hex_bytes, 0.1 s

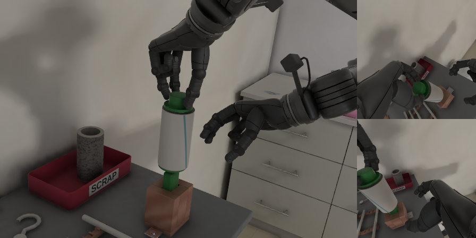R 109 332 695, -63 72 -29, -42 0 91, 69, tips 15 4 125, 24 88 125, 6 89 126, -10 40 66, -22 39 59. L 25 227 653, -1 100 0, 61 1 -79, 30, tips 14 -23 124, 24 -68 126, 5 -69 125, -10 -42 56, -22 -42 51. Base. Camera 1188, 4 38 92, 100 -10 0

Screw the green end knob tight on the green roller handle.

80080080080080080046D8008008008008008008008008008008008008008008008008008007E8810567A4D7FB8117FF800800800800800800800800800800800800800800800
